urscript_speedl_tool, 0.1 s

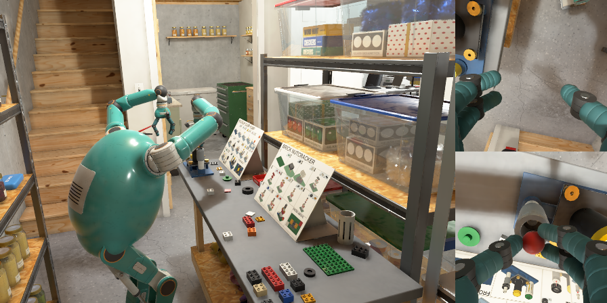R -172 495 1915, 0 100 0, -54 0 84, 15, tips 0 -16 145, 12 15 147, -12 17 146. L -380 439 1976, -1 100 -1, -87 -1 -50, 60, tips 0 39 145, 12 -38 147, -12 -38 147. Base. Camera 683, -1 27 96, 100 3 0

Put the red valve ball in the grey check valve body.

speedl(in_tool([-0.001, 0.006, 0.024, 0.00, 0.00, 0.00]), a=5) # right
rq_move(255) # right
set_thumb([0.000, 0.000, 0.000]) # right
set_index([0.000, 0.000, 0.000]) # right
set_middle([0.000, 0.000, 0.000]) # right
speedl(in_tool([0.000, 0.000, 0.000, 0.00, 0.00, 0.00]), a=5) # left
rq_move(133) # left
set_thumb([0.000, 0.000, 0.000]) # left
set_index([0.000, 0.000, 0.000]) # left
set_middle([0.000, 0.000, 0.000]) # left
set_base([0.000, 0.000, 0.00])
